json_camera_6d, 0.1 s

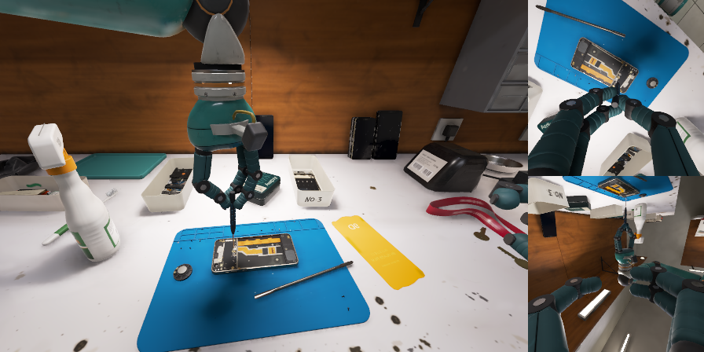R 220 33 179, -87 -23 43, -49 42 -76, 33, tips 0 -26 130, 12 25 131, -12 24 131. L -52 34 305, 0 88 48, -84 26 -48, 0, tips 0 9 145, 12 -7 147, -12 2 144. Base. Head -1 29. Camera 1047, 0 -88 -48
{"right": {"position": [0.220, 0.033, 0.179], "rotation": [0.004, 0.877, 0.481, -0.490, 0.421, -0.763], "gripper": 0.033, "thumb": [0.000, -0.026, 0.130], "index": [0.012, 0.025, 0.131], "middle": [-0.012, 0.024, 0.131]}, "left": {"position": [-0.052, 0.034, 0.305], "rotation": [0.547, 0.404, -0.734, -0.837, 0.260, -0.481], "gripper": 0.000, "thumb": [0.000, 0.009, 0.145], "index": [0.012, -0.007, 0.147], "middle": [-0.012, 0.002, 0.144]}, "base": [0.000, 0.000, 0.000], "head": [-0.010, 0.498]}

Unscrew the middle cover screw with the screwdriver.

{"right": {"position": [0.220, 0.033, 0.180], "rotation": [0.004, 0.877, 0.481, -0.490, 0.421, -0.763], "gripper": 0.034, "thumb": [0.000, -0.026, 0.130], "index": [0.012, 0.025, 0.131], "middle": [-0.012, 0.025, 0.131]}, "left": {"position": [-0.052, 0.034, 0.305], "rotation": [0.547, 0.403, -0.734, -0.837, 0.259, -0.482], "gripper": 0.000, "thumb": [0.000, -0.002, 0.140], "index": [0.012, 0.012, 0.137], "middle": [-0.012, 0.006, 0.142]}, "base": [0.000, 0.000, 0.000], "head": [-0.010, 0.495]}
